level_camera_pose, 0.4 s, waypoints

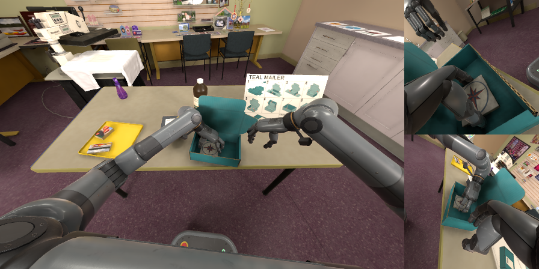R 234 438 341, 0 100 1, -84 0 55, 42, tips 17 18 123, 26 76 124, 6 76 125, -15 76 121. L 41 569 408, 2 100 0, -98 2 19, 90, tips 16 6 124, 28 -100 125, 6 -101 125, -14 -43 56. Base. Head 6 49. Camera 1308, 0 75 66, 100 0 0
R558610335500600501416500555042t500500500i500500500m500500500r500500500 L510642352502600500402502519090t500500500i500500500m500500500r500500500 B500500500 E500500

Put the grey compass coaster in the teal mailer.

R558609335500600501416500555042 L510630352502600501402502519096t501506499i501494498m500494500r500503506 E499500
